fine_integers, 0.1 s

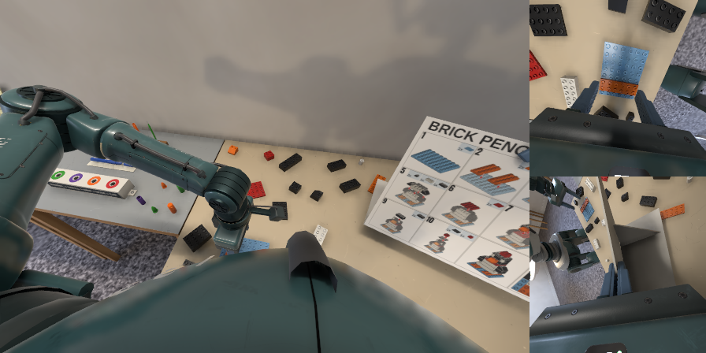R 463 -436 298, -23 60 -77, 81 -32 -49, 3. L 284 106 89, 0 1 -100, -100 7 0, 65. Base. Head 10 50. Camera 106 13 559, 63 11 -77, 17 -99 0
46349,-43603,29765,-21089,-12430,-1499,284,28410,10638,8856,-21379,22989,91,6492,0,0,0,1720,8710

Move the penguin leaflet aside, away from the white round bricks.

47031,-45550,29873,-22102,-10659,-2171,0,28412,10658,8834,-21378,22987,90,6492,-13,0,0,1714,8708
